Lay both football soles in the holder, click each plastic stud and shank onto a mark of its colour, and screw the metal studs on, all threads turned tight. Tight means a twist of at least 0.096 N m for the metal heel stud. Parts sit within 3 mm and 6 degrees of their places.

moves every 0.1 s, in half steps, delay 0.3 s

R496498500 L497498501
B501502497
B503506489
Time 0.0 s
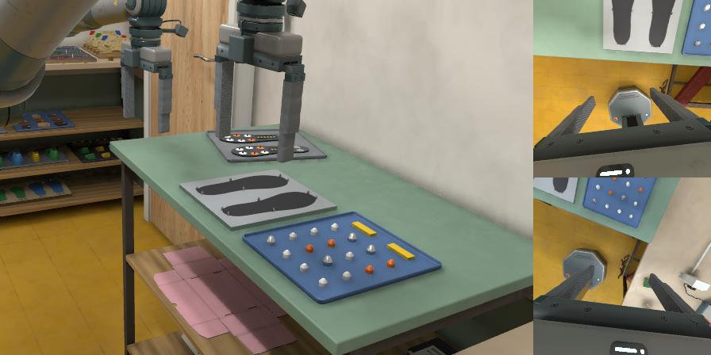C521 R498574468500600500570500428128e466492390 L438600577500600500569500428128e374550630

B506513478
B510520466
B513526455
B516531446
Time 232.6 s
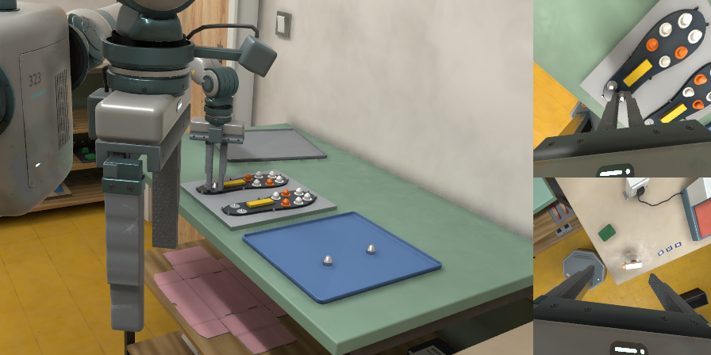C521 R478574367500600500495500400128e399493337 L476645600499600500599501485017e415551651

L501500503500646500500
L501500503501646498500
L501500503501648498500
L502500501501648498500
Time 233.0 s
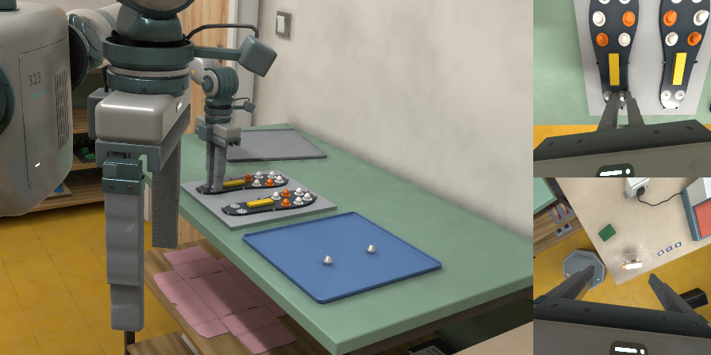C521 R478574367500600500495500400128e399493337 L476645600499600500556500417017e415551651

L502500501500634500500
L502500501500592500500
hold
hold
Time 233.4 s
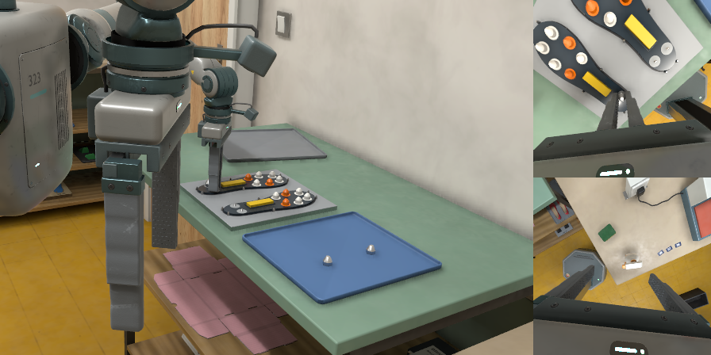C521 R477574367500600500495500400128e399493337 L476645600500600501476500403017e415550651

hold
hold
L500500500501500498510
L500500500501500498506
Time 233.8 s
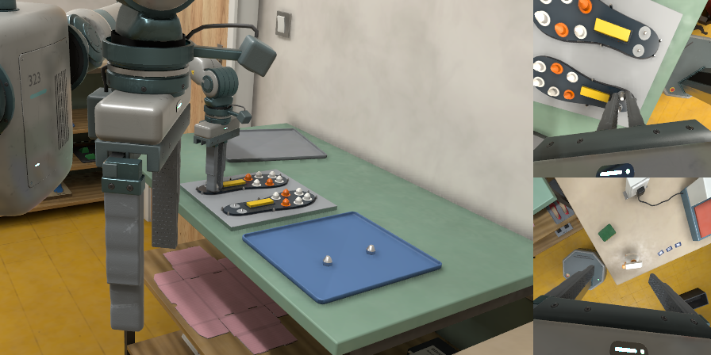C521 R477574367500600500495500400128e399493337 L476645600499600501448500414017e415550651

L500500500500498500500
L498490499498464499500
L498478499498418499500e495500501
L497476498500378500500
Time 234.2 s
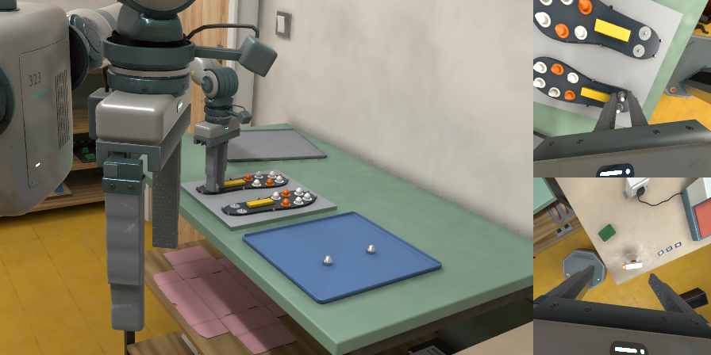C521 R478574367500600500495500400128e399493337 L477646600500600501448501415023e415550651

L498482499500358500500
L498492499500352500500
L497498501500352500500
L497498501500352500500
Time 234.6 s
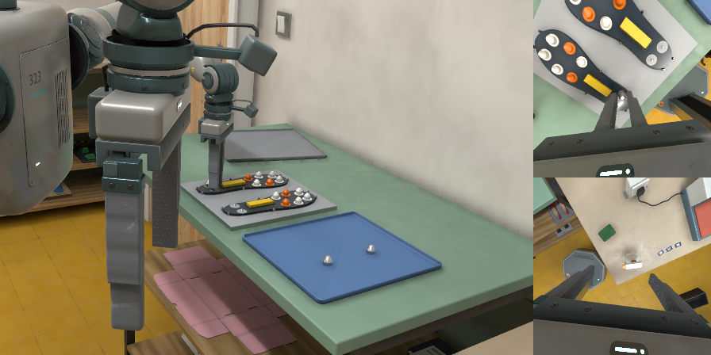C521 R477573367500600500495500400128e399492337 L477643600500600500490500401023e414550651

L497498501500354500500
L498498499500354500500
L498498499500354500500
L498500499500352500500
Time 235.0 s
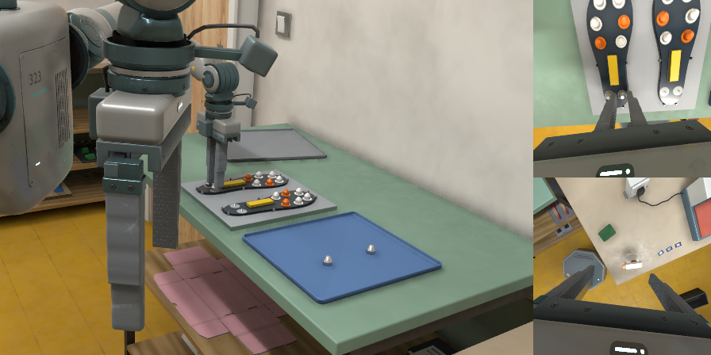C521 R478574367500600500495500400128e399492337 L476643600499600500567501426023e414550651

L498498499500352500500
L498498499500352500500
L498498499500354500500
L498498499500354500500
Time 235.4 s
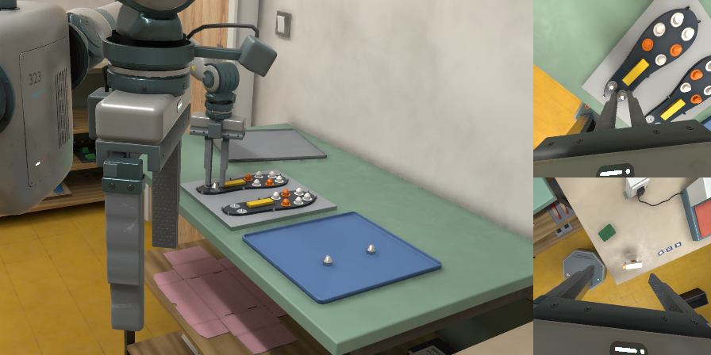C521 R478574367500600500495500400128e399492337 L476643600499600500600501500023e414550651

L498500499500354500500
L498498499500354500500
L498498499501354498500
L500498500501354498500
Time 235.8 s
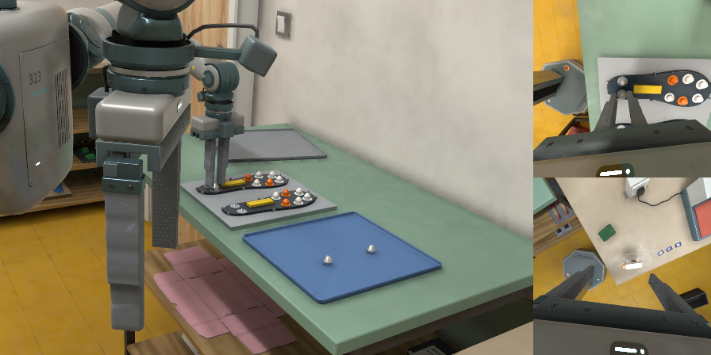C521 R478574367500600500495500400128e399492337 L476643600499600499568501574023e414549651

L500500500500352500500
L497500501500352500500
L497500501500352500500
L497498501500354500500
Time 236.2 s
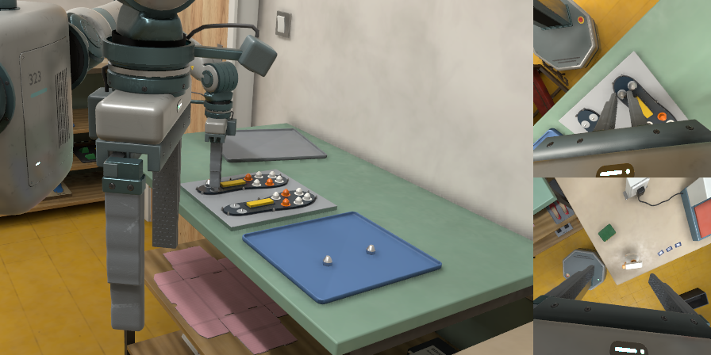C521 R478573367500600500495500400128e399492337 L477643600500600500492501600023e414549651

L498504499500354500500
L498514499500354500500
L498518499500382500500
L499514502500426500477
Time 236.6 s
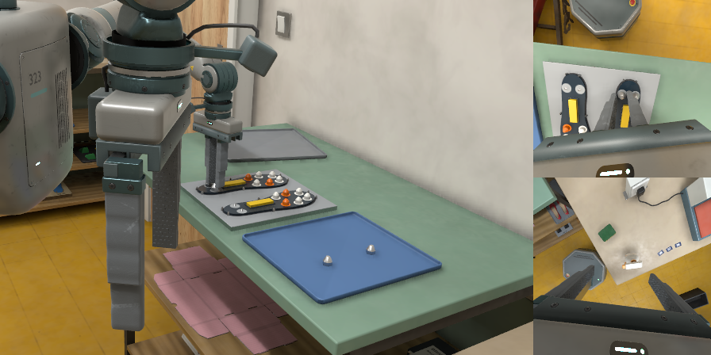C521 R478574367500600500495500400128e399492337 L477643600501600500421501561023e413549651

hold
hold
hold
hold
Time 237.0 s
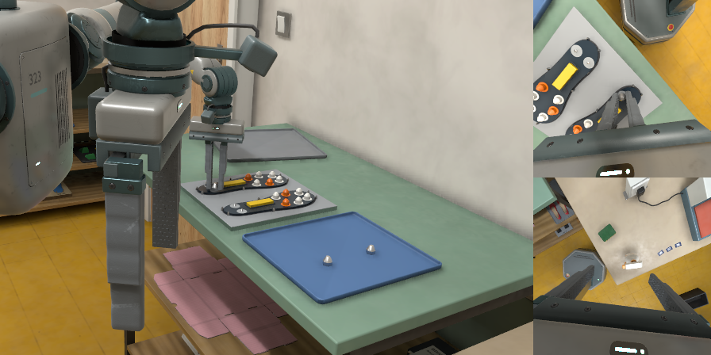C521 R478573367500600500495500400128e399492337 L477645600501600500400501504017e414550651

L498502499500530500500
L498502499500574500500
L498502499500616500500
L498502499500638500500
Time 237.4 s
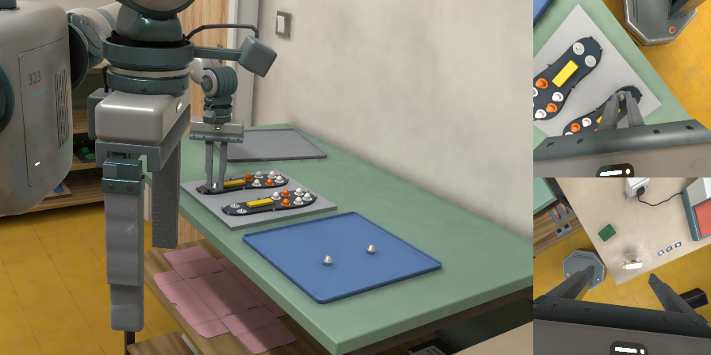C521 R478574367500600500495500400128e399492337 L477645600500600500400500502017e414550651

L498502499500646500500
L498502499500648500500
L498502499500650500500e499506502
L497502501500650500500
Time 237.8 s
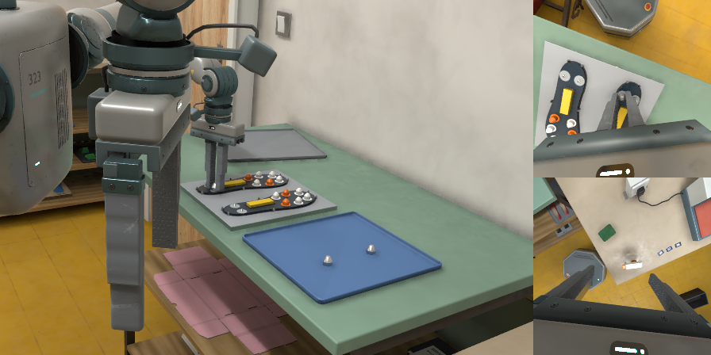C521 R478574367500600500495500400128e399492337 L477645600500600500419500558017e414550651

L497502501500650500500
L497502501500650500500
L497502501500650500500
L497502501500650500500
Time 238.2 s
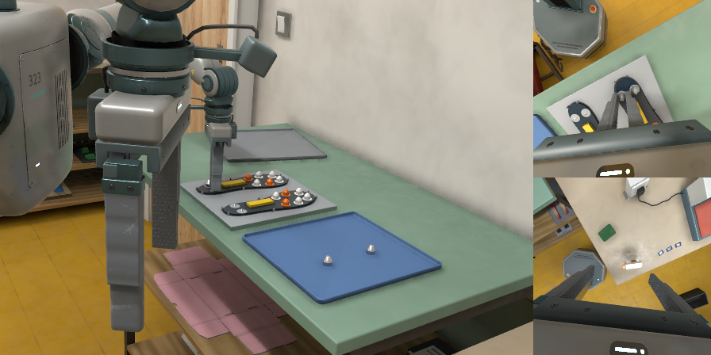C521 R477574367500600500495500400128e399493337 L477645600500600500488500599017e414551651

L497502501500650500500
L497502501500650500500
L497502501500650500500
L497502501500650500500
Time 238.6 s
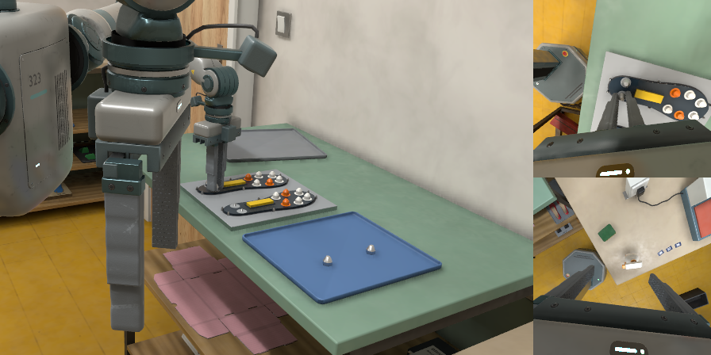C521 R478574367500600500495500400128e399493337 L477645600500600500565500576017e415550651

L497502501500650500500
L499502502500650500500
L499502502500650500500
L499502502500648500500
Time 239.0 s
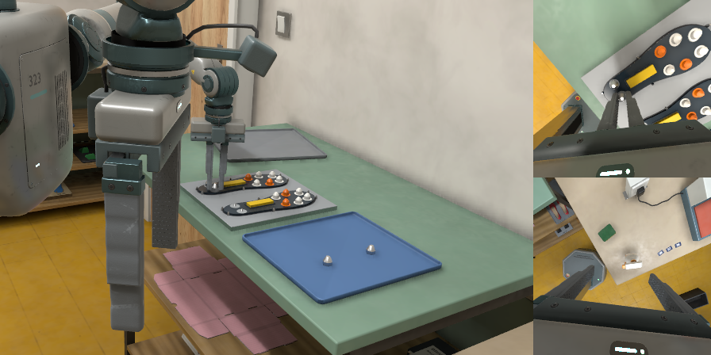C521 R478574367500600500495500400128e399493337 L477645600500600500600500503017e415550651

L499502502500648500500
L499502502500650500500
L499502502500650500500
L499502502500650500500
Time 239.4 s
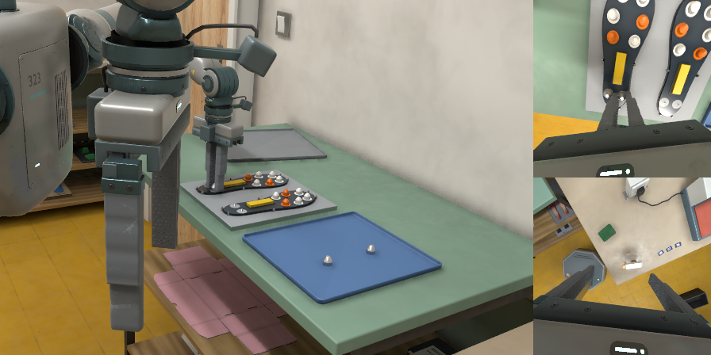C521 R477574367500600500495500400128e399493337 L476645600499600500570500428017e415550651

L499504502500650500500
L499504502500628500500e499508502
L499504502500586500500
hold
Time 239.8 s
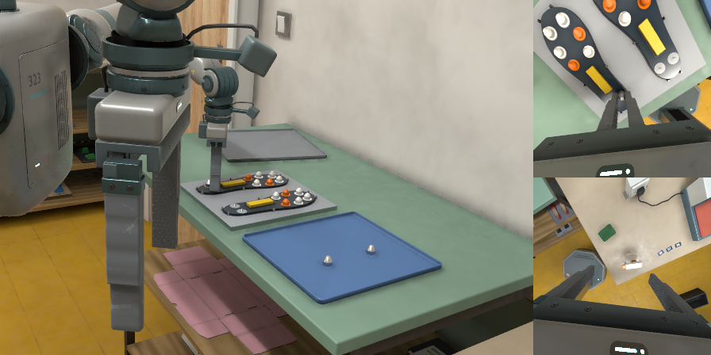C521 R477574367500600500495500400128e399493337 L476645600499600500494500400017e415550651

hold
hold
hold
L500502500500502500510
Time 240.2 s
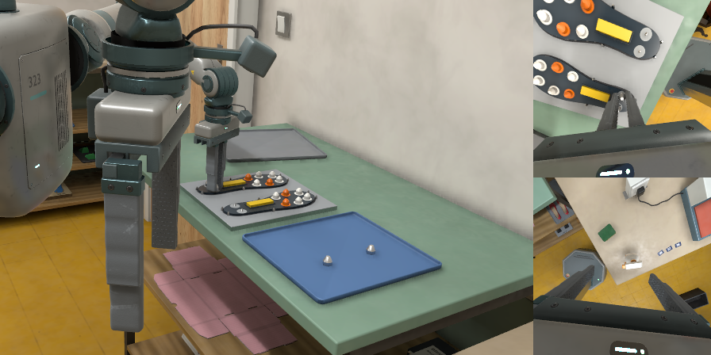C521 R477574367500600500495500400128e399493337 L476645600500600501450500414017e415551651

L500502500500502500506
hold
hold
L497496501501496498500
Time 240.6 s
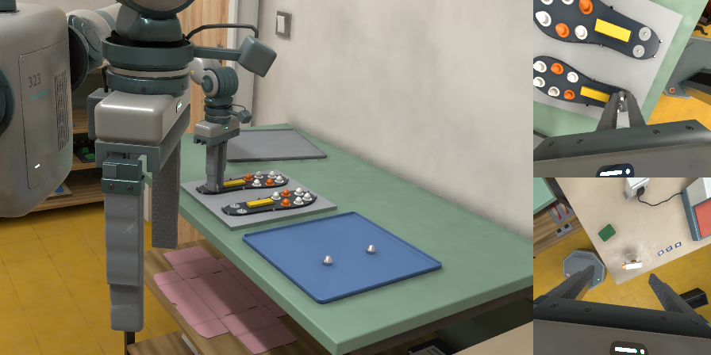C521 R477574367500600500495500400128e399493337 L476645600500600501449500414026e415551651

L497486501501456498500
L498476499500410500500
L498476499500372500500
L498486499500358500500
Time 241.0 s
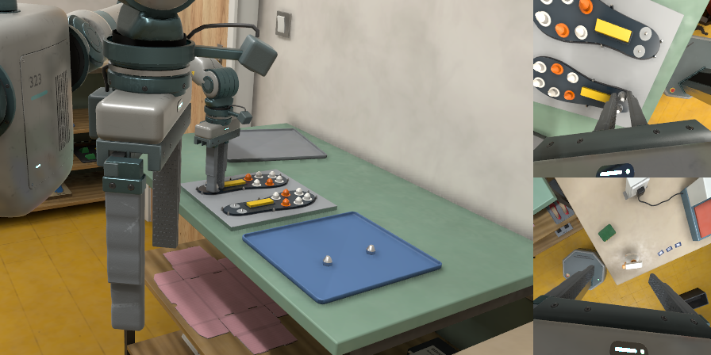C521 R478573367500600500495500400128e399493337 L477646600500600501450501414023e415551651

L496494500500354500500
L497498501500354500500
L497498501500352500500
L498498499500352500500
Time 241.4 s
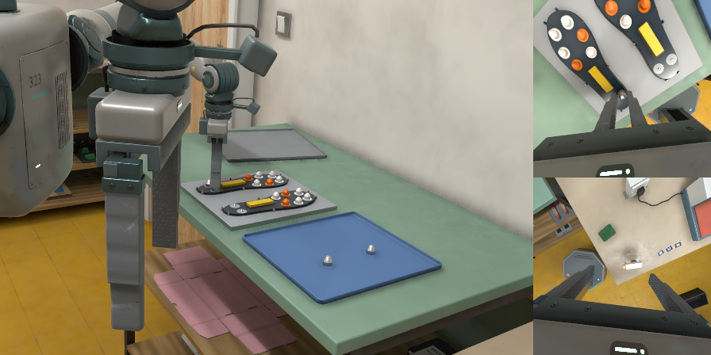C521 R478573367500600500495500400128e399493337 L477643600499600501515501401023e414550651

L498498499500354500500
L498498499500354500500
L498500499501354498500
L498500499501352498500
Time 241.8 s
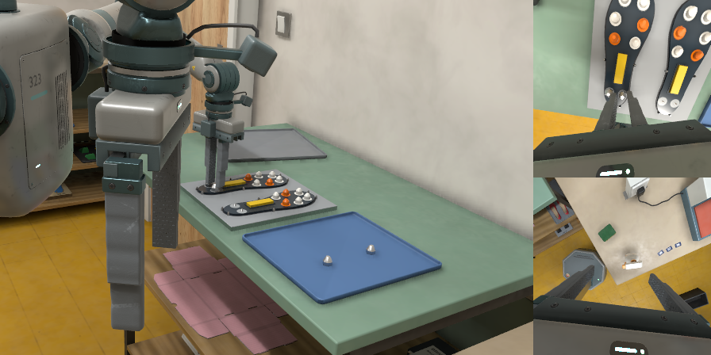C521 R478573367500600500495500400128e399493337 L476643600499600500583501445023e414550651

L498500499500354500500
L498498499500354500500
L498498499500354500500
L498498499500352500500
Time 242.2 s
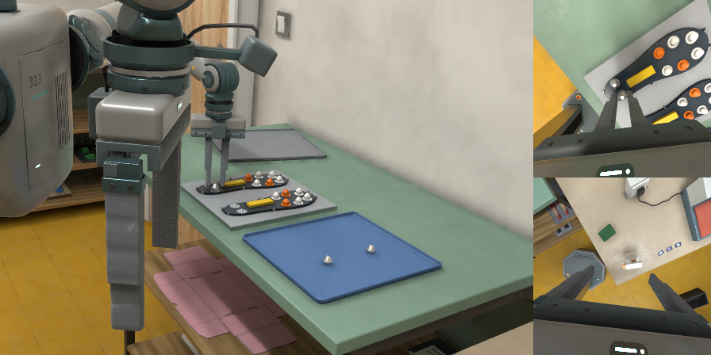C521 R478573367500600500495500400128e399493337 L476643600499600500597501524023e414550651

L500498500501352498500
L500498500501352498500
L498498499501354498500
Re503500499 L498498499500354500500e497506501
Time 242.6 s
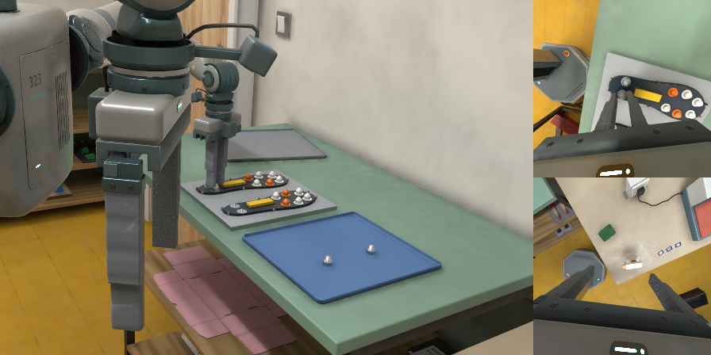C521 R478573367500600500495500400128e399493337 L476643600499600499547501588023e414549651

L497498501500354500500
L497500501500354500500
L497500501500354500500
L498508499500352500500
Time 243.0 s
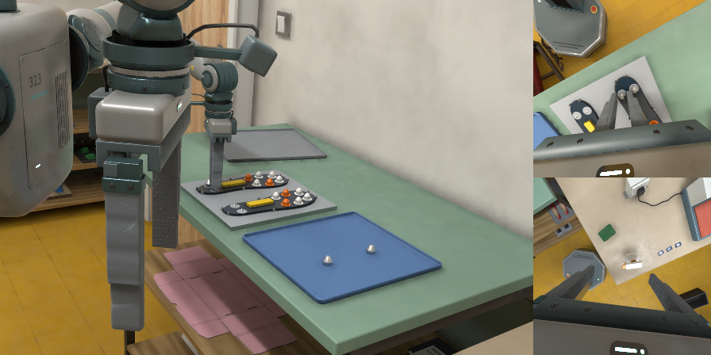C521 R478573367500600500495500400128e399493337 L477643600500600500467500594023e414549651

L498518499500356500500
L498520499500390500500
L499514502500436500477
L499504502
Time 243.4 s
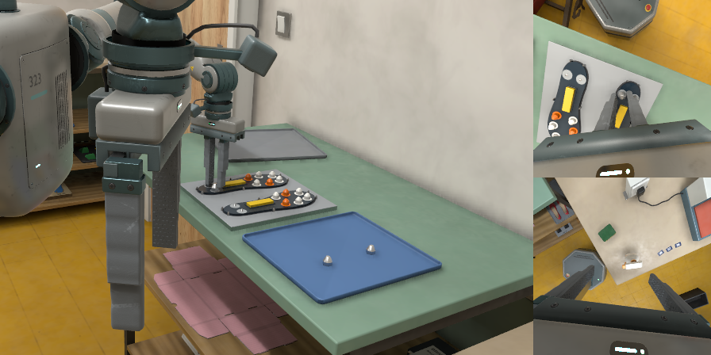C521 R478573367500600500495500400128e399493337 L477643600500600500408500539023e413550651

hold
hold
L498500499501504498500
L498500499501538498500
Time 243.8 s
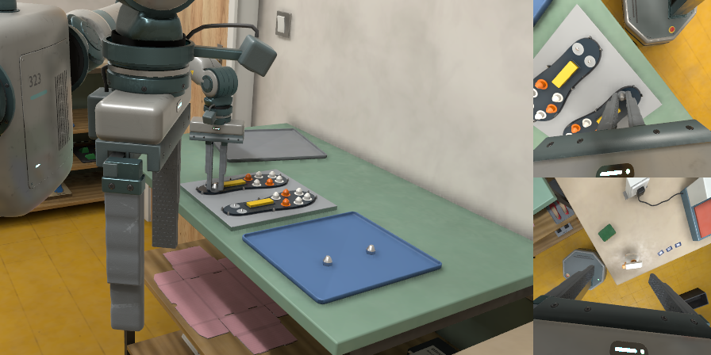C521 R477573367500600500495500400128e399493337 L477645600500600500400500502017e414551651

L498500499500582500500
L498500499500622500500
L498500499500640500500
L498500499500646500500
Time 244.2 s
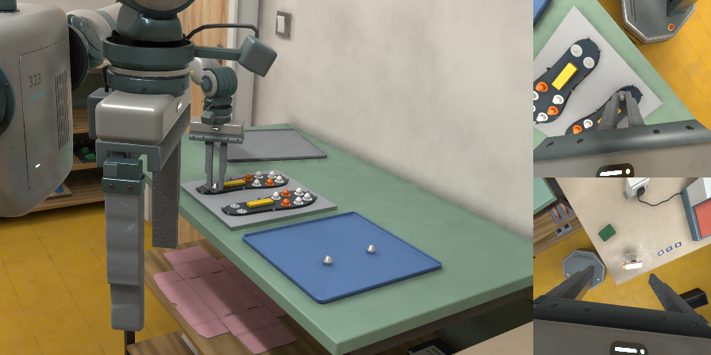C521 R478574367500600500495500400128e399493337 L477645600501600500401501511017e414551651

L498500499500648500500
L497500501500650500500
L497500501500650500500
L497502501500648500500
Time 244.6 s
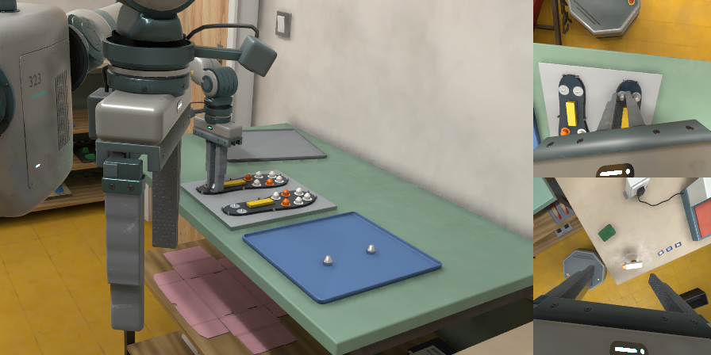C521 R478574367500600500495500400128e399493337 L477645600500600500436500576017e414551651

L497502501500648500500
L497502501500646500500
L497502501500648500500
L497502501500646500500
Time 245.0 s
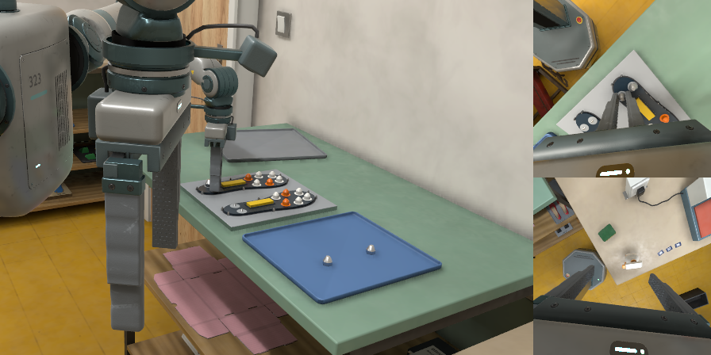C521 R478574367500600500495500400128e399493337 L477645600500600500514500599017e414550651

L497502501500648500500
L497502501500648500500
L497502501500648500500
L497502501500646500500
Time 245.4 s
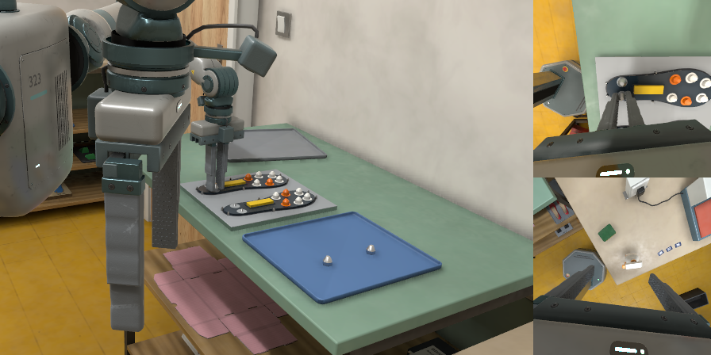C521 R478574367500600500495500400128e399493337 L477645600500600499583500556017e415550651

L497502501500646500500
L499502502500646500500
L499502502500648500500
L499502502500648500500e501510503
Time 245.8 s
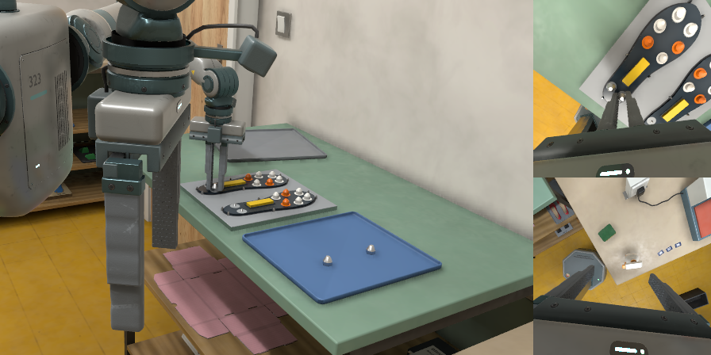C521 R478574367500600500495500400128e399493337 L477646600500600500597500477017e415550651

L499502502500648500500
L499502502501646498500
L499502502501646498500
L499502502501646498500
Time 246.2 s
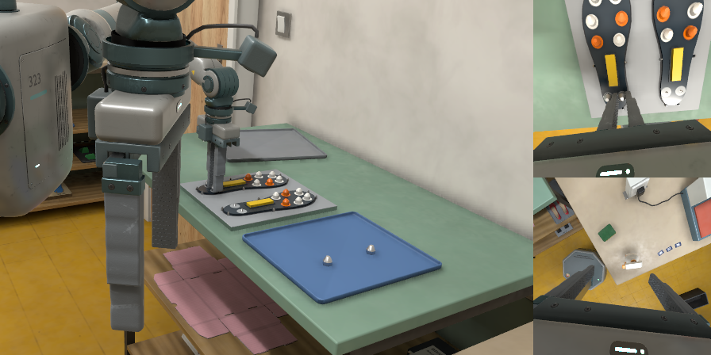C521 R478574367500600500495500400128e399493337 L476646600499600500549500413017e415550651

L499502502500618500500
L499502502500574500500
hold
hold
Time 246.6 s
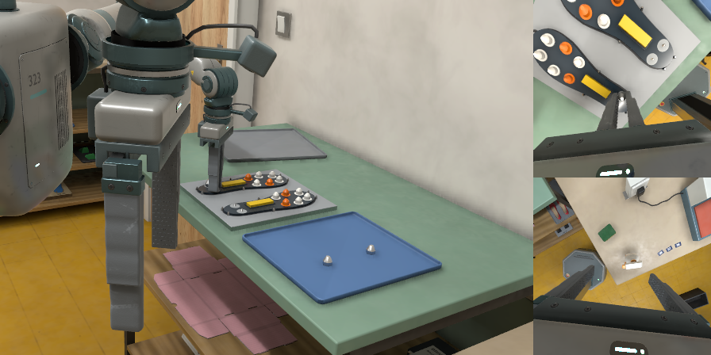C521 R477574367500600500495500400128e399493337 L476646600500600500469500405017e415551651

hold
hold
L499502502500500500510
L499502502500500500506
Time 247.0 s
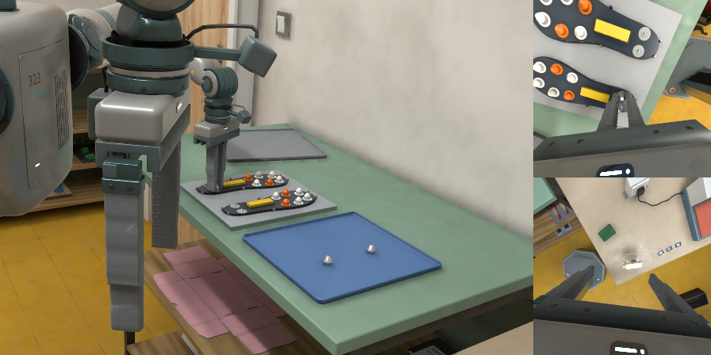C521 R477574367500600500495500400128e399493337 L476646600500600500448500414017e415551651

hold
hold
L498496499501488498500
L498484499500446500500
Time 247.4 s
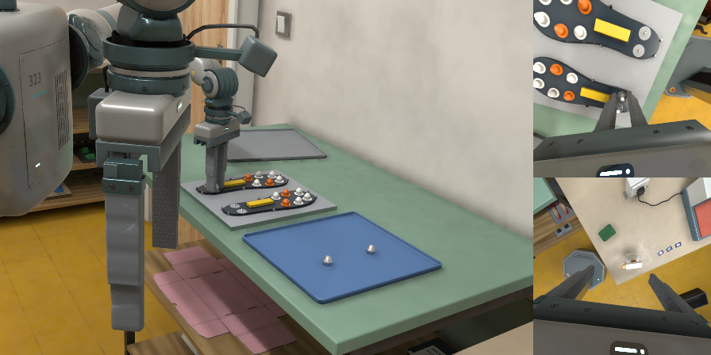C521 R478574367500600500495500400128e399493337 L477646600500600500448500415023e415551651

L498474499500400500500
L498476499500368500500
L498486499500356500500
L498494499500354500500
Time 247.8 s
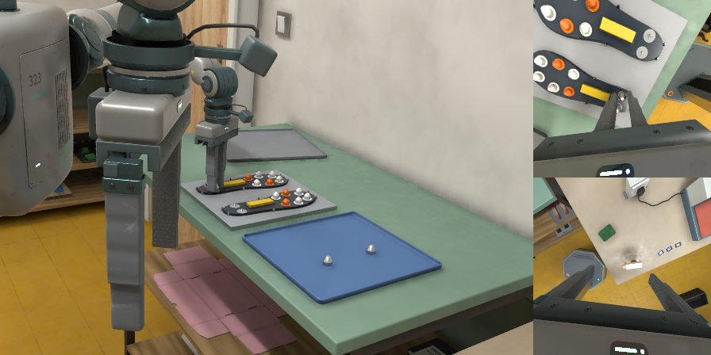C521 R478573367500600500495500400128e399493337 L477645600500600500461500408023e415550651

L497498501500352500500
L497498501500352500500
L497500501500354500500
L498498499500354500500
